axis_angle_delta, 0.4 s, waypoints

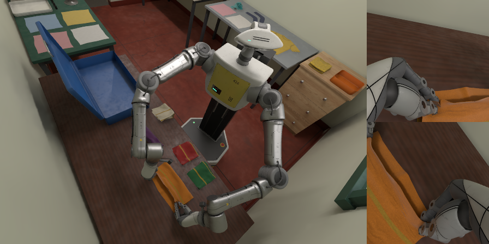R 694 -11 807, -34 -7 -94, 92 20 -34, 0, tips 17 45 135, 26 55 136, 7 52 135, -11 46 60. L 732 207 808, -28 -68 -68, -96 14 25, 0, tips 17 -43 136, 27 -55 136, 7 -53 137, -11 -46 60. Base. Camera 868 184 1776, -48 -26 -84, -64 75 14

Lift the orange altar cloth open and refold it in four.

right position: -0.1 0.0 0.0; rotation: -0.88 0.47 0.10 0.1; thumb: 0.2 1.6 -0.6; index: -0.3 -1.0 -0.3; middle: -0.1 -0.7 -0.4; ring: 0.0 -0.1 0.0
left position: -0.1 0.0 0.0; rotation: 0.93 0.15 0.34 0.5; thumb: 0.2 -1.8 -0.6; index: -0.4 1.1 -0.4; middle: -0.1 0.8 -0.4; ring: 0.0 0.0 0.0
base: 0.0 0.0 0.0
